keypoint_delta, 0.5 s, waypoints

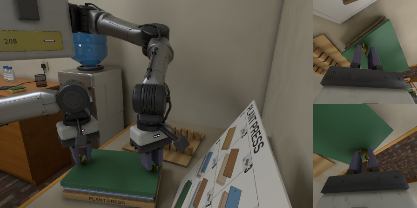R -208 311 476, 0 100 0, -81 0 -58, 20. L -12 310 447, 1 100 1, -84 1 -54, 20. Base. Camera 392, 0 32 95, 100 0 0

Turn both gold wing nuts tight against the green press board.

R500492499461499516541500484 L500491499541500482462501518
